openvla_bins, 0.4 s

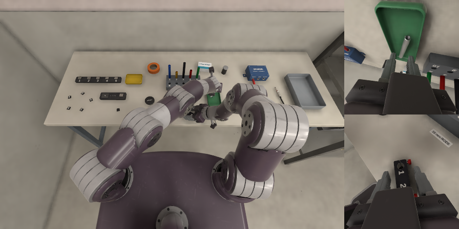R 95 -7 911, -62 0 79, 51 -76 40, 56. L 245 -153 947, 27 -7 96, -96 -13 27, 28. Camera 830, 0 -47 -88

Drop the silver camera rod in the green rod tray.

136 117 98 128 128 128 152 124 114 84 128 128 128 75
